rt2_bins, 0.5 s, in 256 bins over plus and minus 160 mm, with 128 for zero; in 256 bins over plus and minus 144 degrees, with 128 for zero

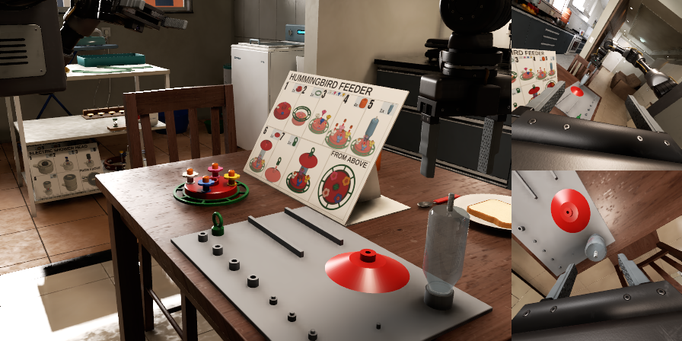R 499 -610 221, 0 0 -100, 89 -46 0, 75. L 443 97 411, 11 -99 -7, -92 -13 36, 110. Base. Camera -110 -943 422, 59 75 -31, 78 -62 0

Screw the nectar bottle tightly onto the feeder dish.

0 128 129 77 128 128 128 80 128 128 128 128 128 128 0 128 128 128
